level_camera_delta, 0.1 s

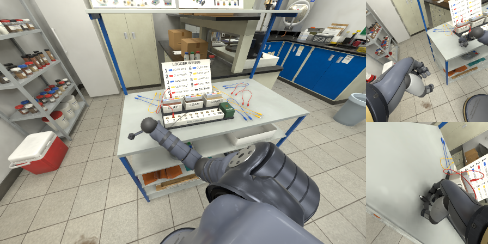R -156 569 507, 26 96 11, -40 0 91, 3, tips 18 32 107, 19 57 108, 7 44 70, -10 40 62, -21 39 56. L -463 267 85, 33 94 9, 28 0 -96, 26, tips 15 -26 124, 21 -67 125, 4 -67 125, -12 -68 122, -28 -70 109. Base. Head -46 42. Camera 570, 0 67 74, 100 0 0

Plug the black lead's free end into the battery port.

R501502500500500500504t500499500i499500500m500500502r500500502l500500502 Lt500499500i500500501m500500500r500500500l500500500 B500500500
